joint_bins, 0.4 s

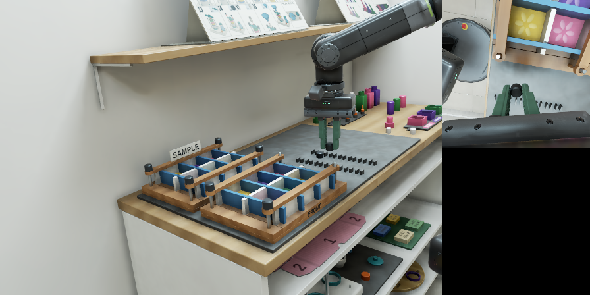R joints -50 16 96 0 68 103, 358 253 109, 1 0 -100, 80 61 0, 19. Torso joints 327. Base. Camera -386 845 414, 88 -36 -30, -40 -91 -9

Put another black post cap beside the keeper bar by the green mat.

98 120 135 128 128 158 0 128 128 128 128
